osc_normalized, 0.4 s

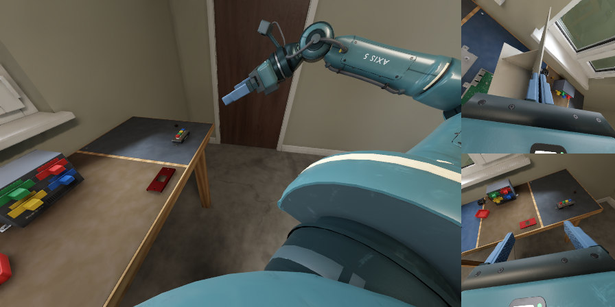R 418 -361 330, 72 43 -55, 51 -86 0, 100. L 245 544 438, 71 27 -65, 66 -56 50, 2. Base. Head -42 38. Camera 94 -58 463, 59 -52 -62, -67 -75 0

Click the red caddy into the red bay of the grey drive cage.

[0.000, 0.000, 0.000, 0.000, 0.000, 0.000, -0.82, 0.000, 0.000, 0.000, 0.000, 0.000, 0.000, 0.99, 0.051, -0.081, -0.103, 0.000, 0.000]
